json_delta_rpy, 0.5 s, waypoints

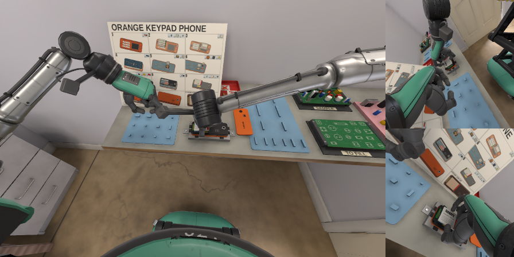R 439 3 31, 1 -7 -100, 100 3 1, 23, tips 17 20 107, 17 72 108, 6 45 63, -10 43 56, -22 41 51. L 426 179 99, 1 0 -100, -8 100 0, 5, tips 18 -33 107, 18 -62 108, 6 -43 74, -10 -40 66, -21 -39 59. Base. Head 5 46. Camera 135 7 428, 59 6 -80, 8 -100 -1

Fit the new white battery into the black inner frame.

{"right": {"position": {"x": -0.7, "y": -1.7, "z": -7.1}, "rotation": {"roll": 4.2, "pitch": 0.4, "yaw": -0.9}, "grip": 0.08, "thumb": {"thumb_x": 0.0, "thumb_y": 6.7, "thumb_z": -2.1}, "index": {"index_x": 1.0, "index_y": -7.2, "index_z": -2.3}, "middle": {"middle_x": 0.0, "middle_y": -0.1, "middle_z": 0.0}, "ring": {"ring_x": -0.1, "ring_y": 0.3, "ring_z": -0.2}, "little": {"little_x": 0.7, "little_y": -0.8, "little_z": 0.6}}, "left": {"position": {"x": -0.1, "y": -0.5, "z": 0.1}, "rotation": {"roll": -0.3, "pitch": -0.1, "yaw": -0.1}, "thumb": {"thumb_x": 0.7, "thumb_y": 0.6, "thumb_z": 0.1}, "index": {"index_x": 0.0, "index_y": 0.1, "index_z": -0.1}, "middle": {"middle_x": 0.0, "middle_y": -0.1, "middle_z": -1.0}, "ring": {"ring_x": 0.2, "ring_y": -0.1, "ring_z": -0.2}, "little": {"little_x": -0.5, "little_y": 0.0, "little_z": -0.2}}, "base": {"forward": 0.0, "left": 0.1, "turn_left": 0.0}}
